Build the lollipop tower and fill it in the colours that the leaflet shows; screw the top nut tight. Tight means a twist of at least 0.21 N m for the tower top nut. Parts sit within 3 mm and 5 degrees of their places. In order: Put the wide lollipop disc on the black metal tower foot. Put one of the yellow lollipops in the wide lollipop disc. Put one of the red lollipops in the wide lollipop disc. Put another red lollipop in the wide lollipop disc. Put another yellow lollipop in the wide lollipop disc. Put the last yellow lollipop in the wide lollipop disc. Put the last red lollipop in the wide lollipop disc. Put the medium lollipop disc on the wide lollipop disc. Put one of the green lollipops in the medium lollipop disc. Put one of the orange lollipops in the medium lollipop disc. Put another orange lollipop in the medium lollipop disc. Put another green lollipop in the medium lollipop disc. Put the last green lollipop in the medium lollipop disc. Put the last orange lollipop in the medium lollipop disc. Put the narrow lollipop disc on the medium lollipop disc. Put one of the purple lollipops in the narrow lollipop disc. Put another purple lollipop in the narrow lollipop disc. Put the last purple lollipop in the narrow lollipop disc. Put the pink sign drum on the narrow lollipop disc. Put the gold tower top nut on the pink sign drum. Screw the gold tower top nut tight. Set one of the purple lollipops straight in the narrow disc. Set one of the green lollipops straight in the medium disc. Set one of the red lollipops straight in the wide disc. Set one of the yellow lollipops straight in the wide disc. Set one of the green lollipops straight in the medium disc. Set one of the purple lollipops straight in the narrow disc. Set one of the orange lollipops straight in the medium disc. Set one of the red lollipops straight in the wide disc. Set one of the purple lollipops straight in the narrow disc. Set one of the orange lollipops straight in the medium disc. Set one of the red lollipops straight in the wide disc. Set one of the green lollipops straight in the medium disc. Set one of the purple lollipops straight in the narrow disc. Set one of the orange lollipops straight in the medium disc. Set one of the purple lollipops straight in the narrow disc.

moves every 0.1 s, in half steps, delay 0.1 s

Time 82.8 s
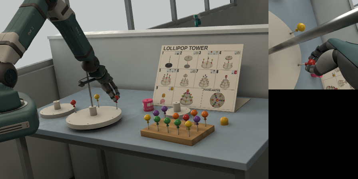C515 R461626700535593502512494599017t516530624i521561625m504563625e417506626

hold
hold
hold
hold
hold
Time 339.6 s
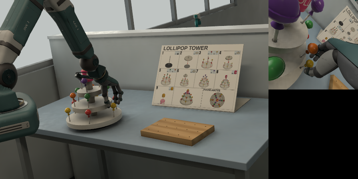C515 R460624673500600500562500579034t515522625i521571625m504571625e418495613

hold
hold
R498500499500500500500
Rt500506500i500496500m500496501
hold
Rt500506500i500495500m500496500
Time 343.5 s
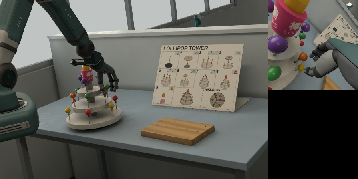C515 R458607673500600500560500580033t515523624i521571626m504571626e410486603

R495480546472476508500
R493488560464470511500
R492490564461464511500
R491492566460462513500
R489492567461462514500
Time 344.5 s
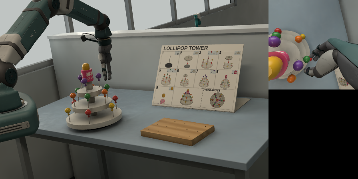C515 R454598700498580440503560580033t515523624i521571626m504571626e418515633

R496510507490492505500
R499526492
R502538486
R500542484501502498500
R500540484
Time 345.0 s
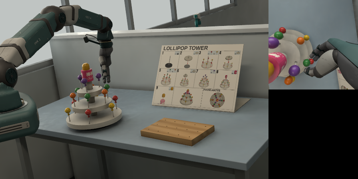C515 R454603702500575434494566575033t515523624i521571626m504571626e419526638

R500534487
R501524490
hold
hold
hold
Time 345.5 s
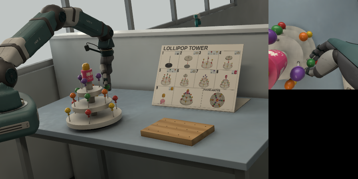C515 R454611699499575434494566575033t515523624i521571626m504571626e420525637

hold
Rt500506500i500494500m500494500
hold
Ri500494500m500494500
Ri500497499m500499499
Rt500502499i500498499m500499499
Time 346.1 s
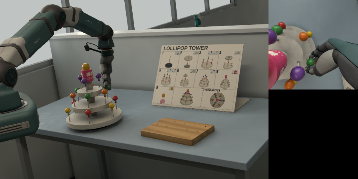C515 R454611699499575434494566575022t515528624i521565626m504565626e420524637

Rt500503499i500498499
hold
R500498497t500501500
R497496495
R495496490
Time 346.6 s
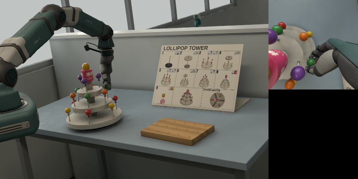C515 R454610698499575434494566575021t515529624i521565625m504565625e420524637

R495500490
Rt500502500
R500502497
hold
R500502500
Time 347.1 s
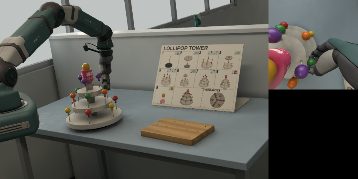C515 R453611697499575434494566575021t515529624i521565625m504565625e419522636

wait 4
Rt500501500i500499500
Rt500499500i500501500m500501500
Rt500497500i500504500m500504500
Rt500495500i500505500m500505500
Rt500495500
Rt500496500
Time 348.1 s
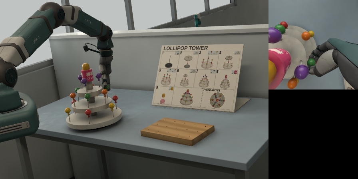C515 R453611697499575434494566575026t515527624i521568625m504568625e419522636

Ri500502500m500501500
R500496500
R500484506
R501466511
R496444517501496498500
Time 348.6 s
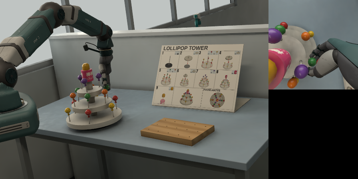C515 R453609698499575434494566575033t515523624i521571625m504570625e419522636

R490428518504488498500
R477428509511474496500
R466434497516464493500
R458438488518458492500
R459446486518458492500
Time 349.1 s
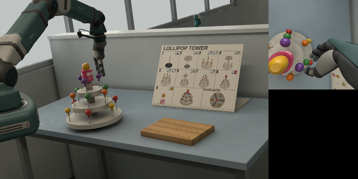C515 R449593701513580441483560578033t515523624i521571625m504570625e414511632

R471464488514468493500
R484482491508480494500
R498506487
R509526484500500500500
R514536480500504500500
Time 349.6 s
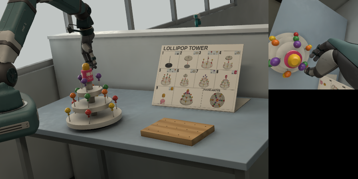C515 R443585698531584455467553578033t515523624i521571625m504570625e407498623

R515540479500504500500
R514536480500504500500
R510528485500504500500
R506516490
hold
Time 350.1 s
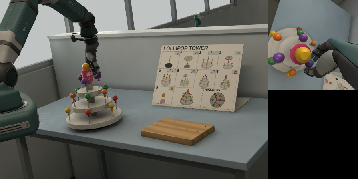C515 R446595693529584454470554579033t515523624i521571625m504570625e409499623

hold
hold
Rt500506500i500496500m500496500
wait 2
Ri500496500m500497500
Rt500502499i500499500m501500500
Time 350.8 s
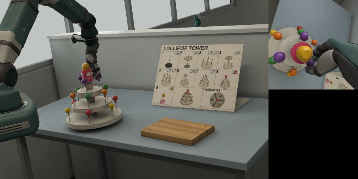C515 R447595693529584454470554579024t515528624i521567625m504567625e409499622

Rt500501500i500498500m500498500
Rt500502500m500500501
Ri500499500
R497500500t500503500
R496498502i499498500m500499500
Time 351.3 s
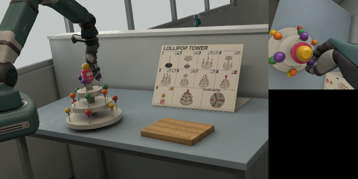C515 R447595693529584454470554579021t515529624i522566625m504566625e409499622

R495498503
R495498503500498500500
R493500502
R495500503
R496502502
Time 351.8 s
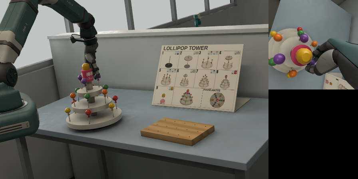C515 R445595693530584454469554579020t515530625i521566626m504565626e408499623

Rt500501500
R500502500
Ri501499500
hold
hold
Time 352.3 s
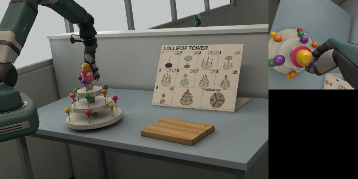C515 R445595694530584455469553579020t515530625i521565626m504565626e408499623

Rt500501500
Rt500499500i499500500
Rt500498500i499502500m500502500
Rt500495500i499505500m500505500
Rt500492500i500507500m500507500
Rt500494500i500504500m500505500
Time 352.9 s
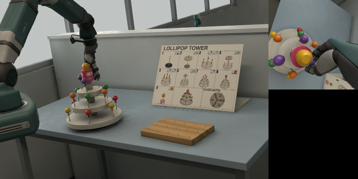C515 R445596694530584455469554579026t515527625i521568626m504568626e408499623

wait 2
Rt501500500
hold
R497492503500498500500
R491478511500496500500
R485456521500496500500
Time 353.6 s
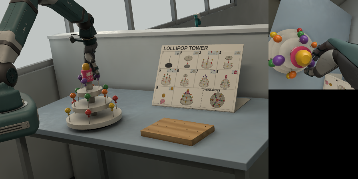C515 R445594694530584455468554578034t515522625i521571626m504571626e408499623

R480432530500494500500
R479424527500492500500
R484430513500492500500
R477450499494484500500
R461476490490472502500
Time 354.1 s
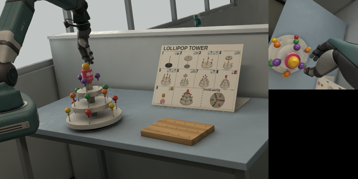C515 R440577700533584457463554576034t515522625i521571626m504571626e405497622

R446498483485458503500
R440506475480448504500
R449508461479444506500
R469510444478446507500
R491508434479452509500
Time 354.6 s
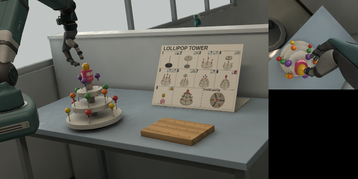C515 R427577693548579462434561543034t515522625i521571626m504571626e399494621

R509508431481460510500
R517510443487472510500
R513518464492484506500
R510530479495494503500
R509542489496500502500
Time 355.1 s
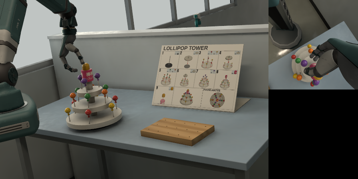C515 R429581679553579467421559515034t515522625i521571626m504571626e399491616

R512548492
R513550490500504500500
R513546490
R512538492500504500500
R508526494
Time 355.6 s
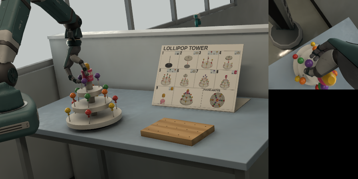C515 R432593676551578465421559516034t515522625i521571626m504571626e402494620

R504512498
R500502500
hold
hold
Rt500507500i500494500m500494500
hold
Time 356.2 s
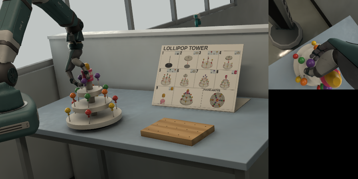C515 R433596676551578464421559517034t515522625i521571626m504571626e403495621

Ri500494500
Rt500504499i500497499m500499499
R502498501t500501500i500499500m500498500
R503496503
R505496504t500501500
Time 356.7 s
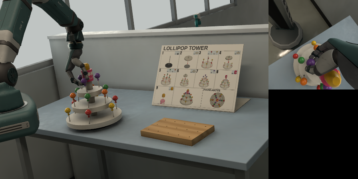C515 R433595676551578465421559517021t515529625i521565626m504565625e403495621

R506498505500502500500
R506500505t500501499i501499499
R505502504
Ri501498499
R500502500
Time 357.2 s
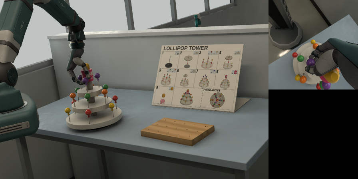C515 R434595677551578464421559518021t515529624i522565625m504564626e404496621

R500502500
Ri499499500
Rt500502500
hold
hold
